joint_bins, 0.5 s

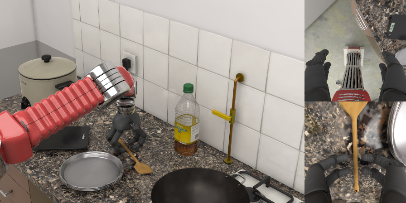R joints -65 127 30 61 126 -61 -118, 551 -581 5, 0 0 -100, -34 94 0, 28, tips 18 -22 131, 18 22 130, -18 22 130, -18 -22 130. L joints 118 7 -93 68 -69 98 -28, 544 -19 292, 0 0 -100, 0 -100 0, 126, tips 18 74 147, 18 -74 147, -18 -74 147, -18 74 147. Torso joints 395. Camera -830 -512 882, 89 -10 -45, -11 -99 0

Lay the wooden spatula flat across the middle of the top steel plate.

122 129 130 125 129 131 127 57 128 128 128 128 128 128 128 128 128 128 128 128 128 128 128 127 128 128 128 255 128 128 128 128 128 128 128 128 128 128 128 128 128
